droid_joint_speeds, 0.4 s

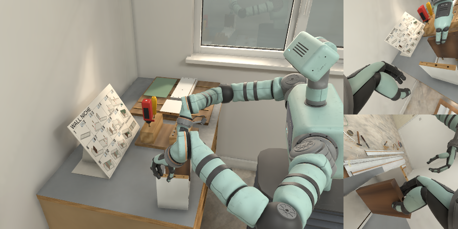R joints 77 27 -53 89 98 -76 -12, 506 80 183, 30 4 -95, -14 99 0, 14, tips 13 25 104, 19 52 105, 5 51 106. L joints 64 90 -43 115 105 -73 47, 498 297 264, 0 0 -100, -94 34 0, 20, tips 12 -23 104, 20 -55 105, 6 -56 106. Torso joints 242. Base. Camera 296 938 912, 22 -82 -52, -97 -25 -2

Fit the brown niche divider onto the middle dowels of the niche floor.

[-0.03, 0.00, 0.01, 0.01, -0.01, 0.03, -0.06, 1.00, 0.000, 0.000, 0.000, 0.000, 0.000, 0.000, 0.000, 0.000, 0.000, 0.00, 0.00, 0.00, 0.00, 0.00, 0.00, 0.00, 0.74, 0.000, 0.000, 0.000, 0.000, 0.000, 0.000, 0.000, 0.000, 0.000, 0.000, 0.000, 0.000, 0.000]
